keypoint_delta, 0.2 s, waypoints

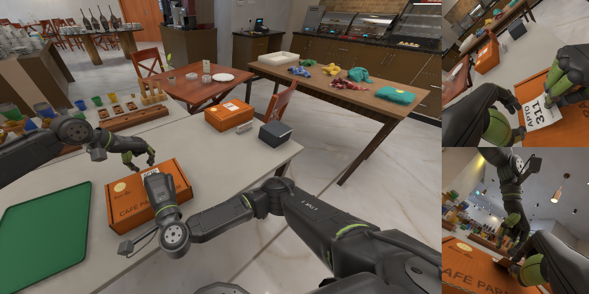R -224 439 317, -43 59 68, -22 -80 55, 0, tips 15 42 123, 17 53 125, 6 45 63, -10 43 55, -22 42 51. L -270 425 374, 0 100 -1, -71 0 -70, 29, tips 15 -25 124, 24 -69 125, 6 -69 125, -10 -40 66, -21 -39 60. Base. Head -16 42. Camera 1340, 0 67 74, 100 0 0

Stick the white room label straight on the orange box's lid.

R500501500501503497498496502t501507498i502491497m500500500r500500500l501499501 L504502503503500504497499498t500500500i500500500m500500500r499500500l500500500 B500500500 E504500
